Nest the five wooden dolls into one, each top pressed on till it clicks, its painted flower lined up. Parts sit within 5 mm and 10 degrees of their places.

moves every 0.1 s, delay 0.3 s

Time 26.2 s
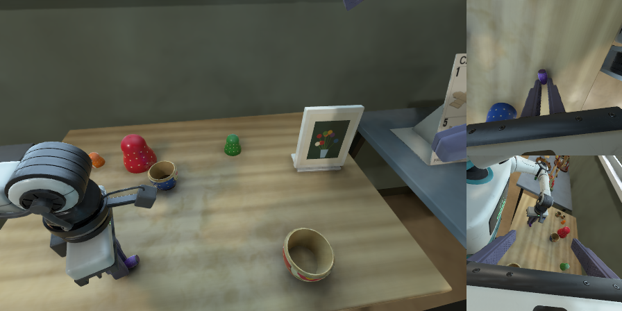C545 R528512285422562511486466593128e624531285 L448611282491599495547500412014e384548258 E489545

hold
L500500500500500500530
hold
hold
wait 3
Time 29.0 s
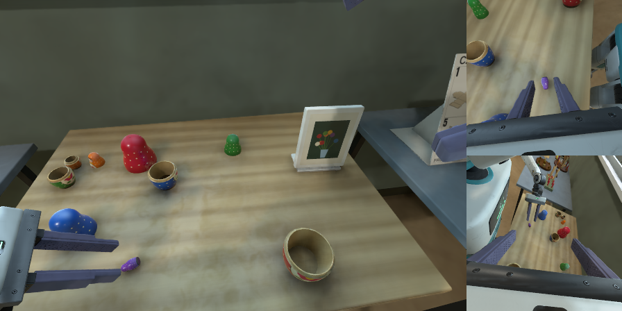C545 R528512285422562511486466593128e624531285 L450600282556578527544499410044e369538203 E489545

L501501501504501493500
L501501500502500497500
hold
hold
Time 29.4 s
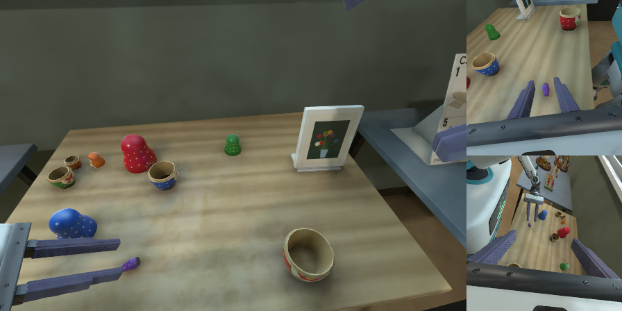C545 R528512285422562511486466593128e624531285 L451600283572560535543500410044e370535196 E489545

hold
L501506500
L501512500
L500516500
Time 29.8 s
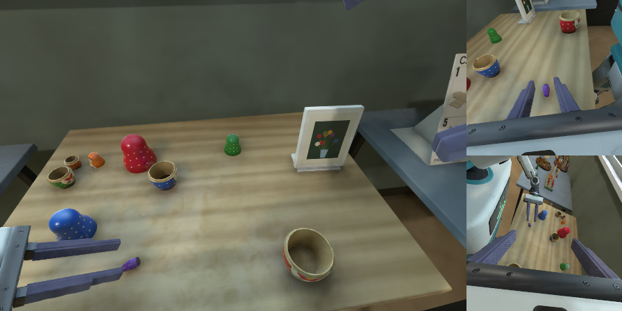C545 R528512285422562511486466593128e624531285 L451600283574557536544500410044e370534196 E489545

L500517500
L500516500
L500514499
L500508499
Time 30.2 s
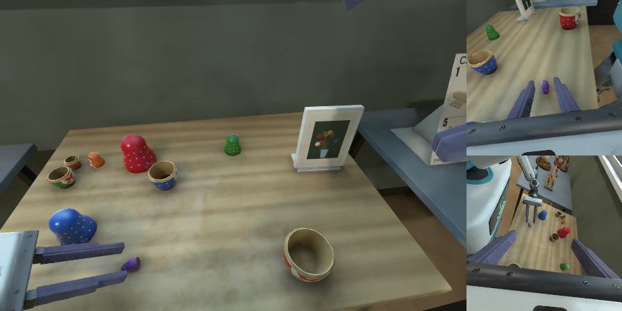C545 R528512285422562511486466593128e624531285 L451605283574557536543500410044e369536197 E489545

L500503500
hold
hold
L500500500500501500464
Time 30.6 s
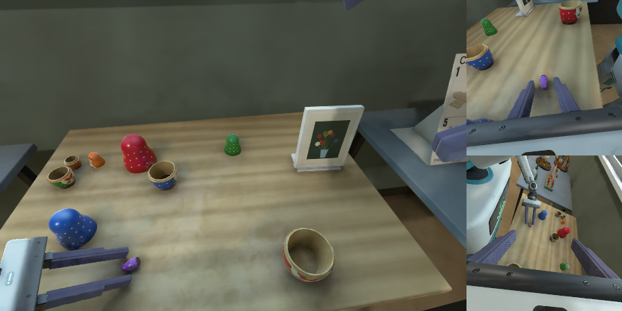C545 R528512285422562511486466593128e624531285 L451610283574557536544500410044e369538200 E489545

hold
L500500500500500500500
hold
hold
hold
